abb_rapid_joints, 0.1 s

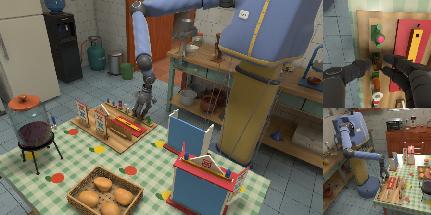R joints 74 45 -109 103 -61 -28 134, 688 -290 61, 15 -8 -99, 97 19 13, 23, tips 0 -23 176, 15 22 178, -15 22 178. Torso joints 899. Base. Camera 1374 648 880, -56 -62 -55, -76 65 6
MoveAbsJ [73.7,44.9,-108.9,102.7,-61.3,-27.6,134.4], vmax, fine, tool0;
g_MoveTo 22.9;
Set_thumb [0.0,-23.1,176.3];
Set_index [15.2,22.2,177.8];
Set_middle [-15.2,22.5,177.7];
Set_torso [898.9];
Set_base [0.0,0.0,0.0];

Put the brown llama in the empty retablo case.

MoveAbsJ [73.7,44.8,-108.9,102.6,-61.4,-27.6,134.7], vmax, fine, tool0;
g_MoveTo 16.1;
Set_thumb [0.0,-19.1,176.3];
Set_index [15.2,18.2,177.8];
Set_middle [-15.2,18.5,177.7];
